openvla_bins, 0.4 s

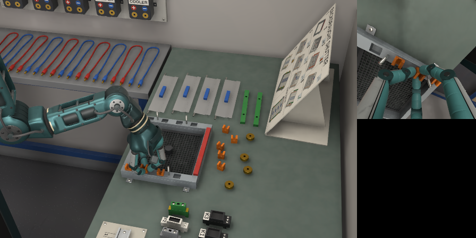R -92 137 1331, -1 75 66, -98 -14 14, 12, tips 0 -11 150, 13 8 152, -14 8 152. Base. Camera 1022, -4 -75 -66

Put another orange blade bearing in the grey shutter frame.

128 128 128 128 128 128 27 128 125 128 136 131 131 119 132 131 128 128 128
